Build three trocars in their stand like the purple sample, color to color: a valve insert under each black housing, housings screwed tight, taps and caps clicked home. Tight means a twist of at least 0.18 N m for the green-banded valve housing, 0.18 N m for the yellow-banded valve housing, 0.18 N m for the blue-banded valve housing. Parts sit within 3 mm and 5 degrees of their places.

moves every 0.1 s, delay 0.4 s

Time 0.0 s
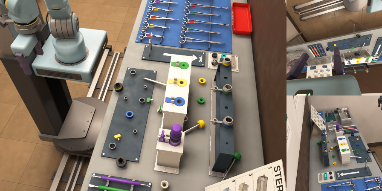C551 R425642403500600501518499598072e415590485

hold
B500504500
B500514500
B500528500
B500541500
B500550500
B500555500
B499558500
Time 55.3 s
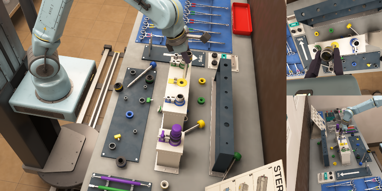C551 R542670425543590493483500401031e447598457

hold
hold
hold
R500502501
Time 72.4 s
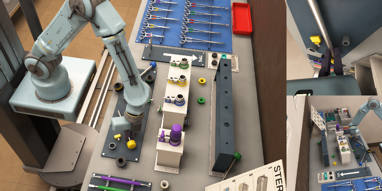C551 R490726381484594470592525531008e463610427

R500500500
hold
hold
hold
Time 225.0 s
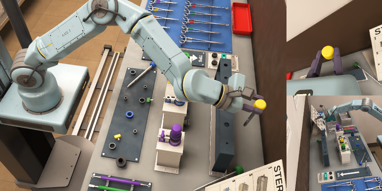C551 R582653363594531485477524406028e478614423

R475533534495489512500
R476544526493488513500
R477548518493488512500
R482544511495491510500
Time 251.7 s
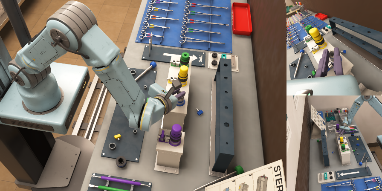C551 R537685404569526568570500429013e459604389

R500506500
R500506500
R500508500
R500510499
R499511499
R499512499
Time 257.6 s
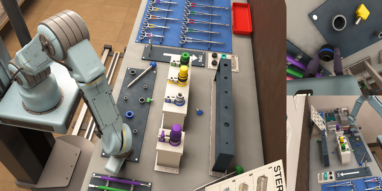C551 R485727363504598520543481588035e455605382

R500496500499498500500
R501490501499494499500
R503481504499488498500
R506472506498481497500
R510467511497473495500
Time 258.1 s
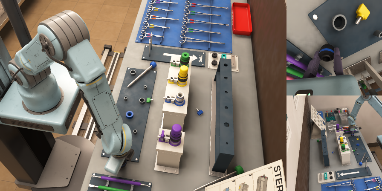C551 R485727363504598520542481588034e455605382

R513466516496468494500
R515466518496464495500
R517469519496463495500
R518471520496461495500
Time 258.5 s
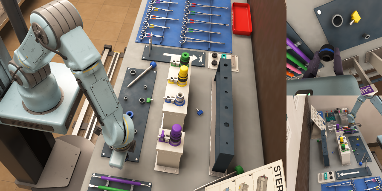C551 R487718365503598518520482596034e451600386

R518473520496461496500
R519474520496461496500
R520477520496461497500
R522478520496461497500
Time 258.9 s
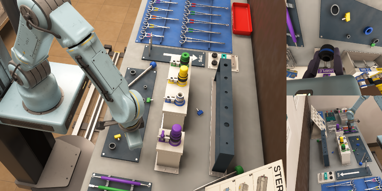C551 R494703373503599513465489593034e444593394

R524479521496461497500
R526481521496461498500
R528483521497461499500
R532487521497461500500
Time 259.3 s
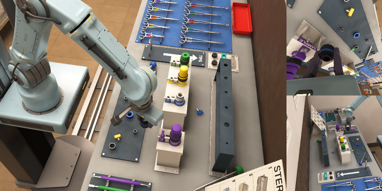C551 R502692382502600509418497557034e441589399

R533490521497463500500
R534493521498466500500
R532497520498470500500
R525504515498478500500
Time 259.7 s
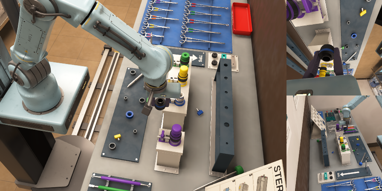C551 R514684391501600505400501501034e443590401

R518509511499484500500
R510509506500490500500
R504507502500495500500
R500503500
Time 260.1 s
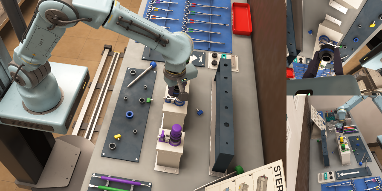C551 R528682400500600501412500453034e453595401

hold
hold
hold
R500502499
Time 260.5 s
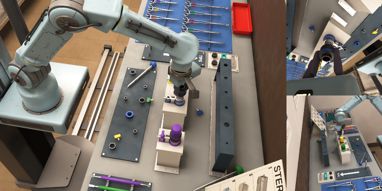C551 R532685402499600500419500442034e458599400

R499504499
R499505500
R500505500
R500505500
R500506500
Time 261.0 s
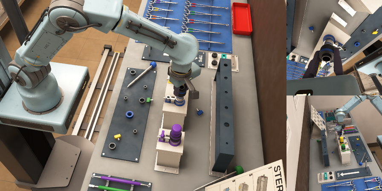C551 R532686402500600500418500442034e458599400

R500505500
R500505500
R500506500
R500506500
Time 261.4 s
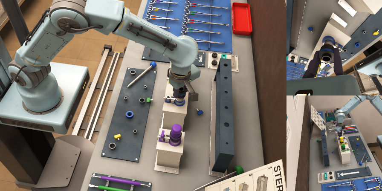C551 R532688402499600500418500442034e458600400

R500506500
R500506499
R500500500
hold
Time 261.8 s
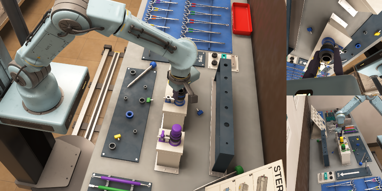C551 R532691402499600500418500442034e459600399

hold
hold
hold
hold
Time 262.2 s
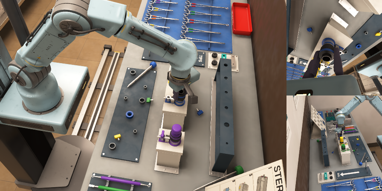C551 R532691402500600501418500442034e460601399

R498501501500511500500
R497501503500525500500
R497502505500538500500
R498502507500548500500
R499502508500552500500
R501502508500553500500
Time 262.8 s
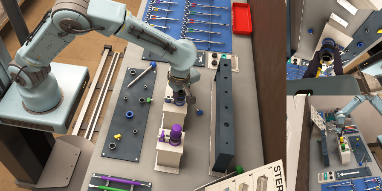C551 R532691403500600501412501452034e460600400

R503502507500553499500
R504502507500554499500
R506502506500555499500
R507502504500555499500
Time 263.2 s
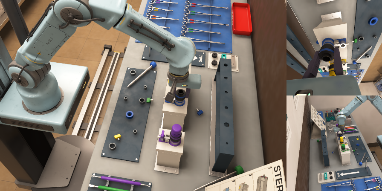C551 R531691406500600501402500522034e460599406

R508502503500557499500
R508502501500557499500
R508502499500556499500
R508502497500557499500
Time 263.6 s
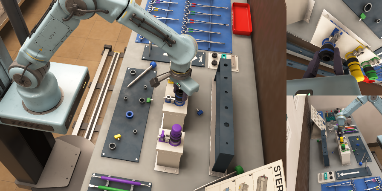C551 R533692408500600500449500586034e462598414

R508502495499556499500
R507502494499556499500
R505502493499556499500
R504502491499557499500
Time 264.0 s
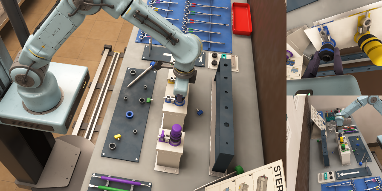C551 R537692409500600500531500595034e465600422

R502502491500557500500
R500502491500557500500e508509518
R498502491499556500500e507509519
R497502492499556500500e506508518
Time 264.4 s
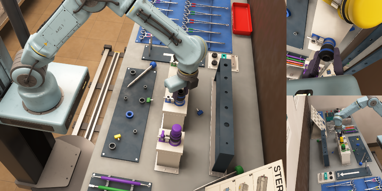C551 R539692407500600499592500540034e468603428

R495502492500557499500e506508518
R494502493499556499500
R493502495499556500500
R492502497499555500500
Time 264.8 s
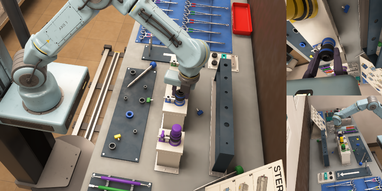C551 R539692403499600499590500457034e471607435

R491502499499557499500
R491502500499557499500
R492502502500556500500
R492502504500555500500
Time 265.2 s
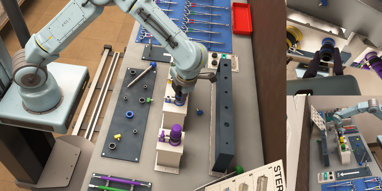C551 R537692401499600500528500404034e474610443

R494502504499547500500
R496502504499536500500e505518520
R498502502499522500500e505515515
hold
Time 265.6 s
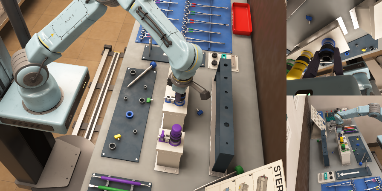C551 R533692401499600501445500416034e475615452

hold
hold
R500500500500500500500
hold
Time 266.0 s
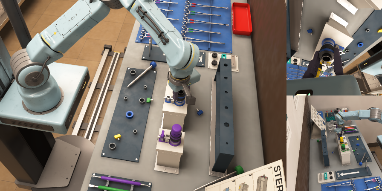C551 R532692402499600500414500449034e477622460

hold
hold
R500500500500500500510
R500500500500500500509
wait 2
R500500499500498500500
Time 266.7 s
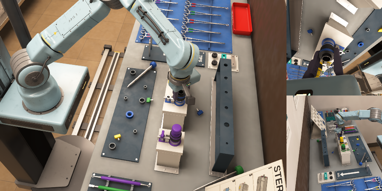C551 R532692402499600500414500449035e477622460

R499500497499489500500
R499500495499476500500
R502500494500461500500
R507500493500450500500
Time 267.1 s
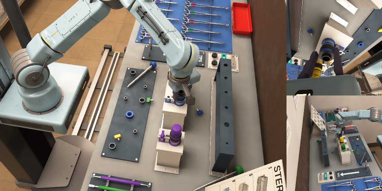C551 R532692402499600500414500448044e477622460

R510500495500445500500
R510499498500444500500
R510499500500444500500
R510500502500445500500
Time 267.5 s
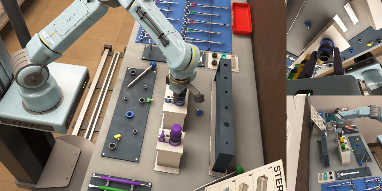C551 R532692400499600500445499416044e476618456

R510500504500444500500
R508500506499445500500
R507500508499444500500
R506500509500444500500
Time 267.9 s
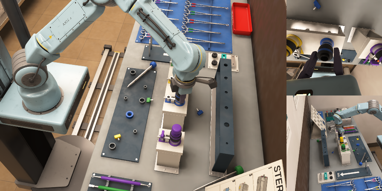C551 R537692400500600500527500404044e474612445

R503500509500445500500
R501499510500444500500
R498500511500444500500
R497500510500445500500
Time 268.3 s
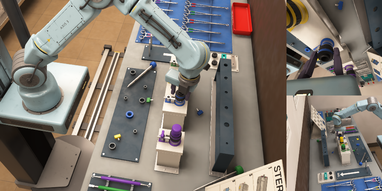C551 R540692403500600499590499457044e473608437

R495500509499445500500
R493500508499444500500
R491500506500445500500
R490500503500444500500
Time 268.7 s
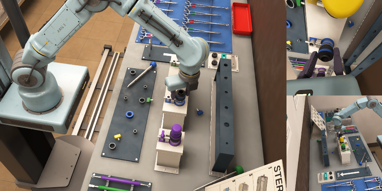C551 R540692407501600501592499539044e470605430

R490500501499444500500
R490500500499445500500
R490500498500445500500
R490500495500445500500
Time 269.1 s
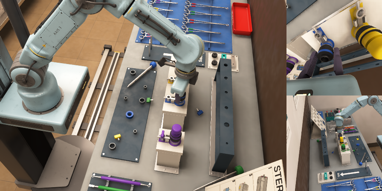C551 R537692410501600501531499595044e466601424

R492500493499445500500
R494500493499446500500
R495500492500447500500
R497500490500447500500
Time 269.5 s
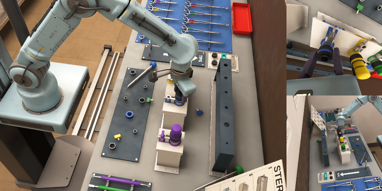C551 R533692409500600501449499586044e462599416

R499500490500447500500
R501500490499447500500
R503500490499447500500
R505500492500448501500
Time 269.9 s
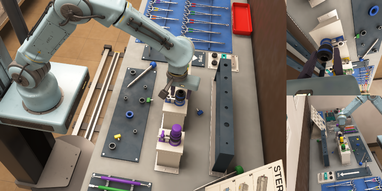C551 R530692406500600501402500522044e460598408

R506500494500454500500
R506501497500464500460
R505500500500478500460
R503500501500491500460
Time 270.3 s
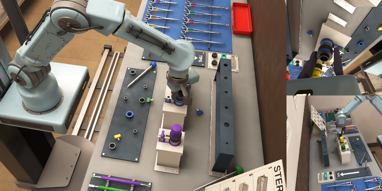C551 R531692402500600500417500445044e459600400

R500500500500499500465
R499500500500500500500
hold
hold
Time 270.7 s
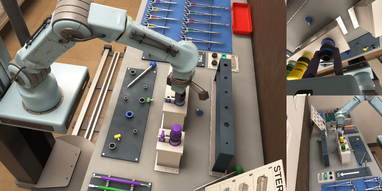C551 R533692401500600501451501413035e460603395

hold
R498500501500512501500
R497501502500525501500
R496501504500538500500
R495501506500548500500
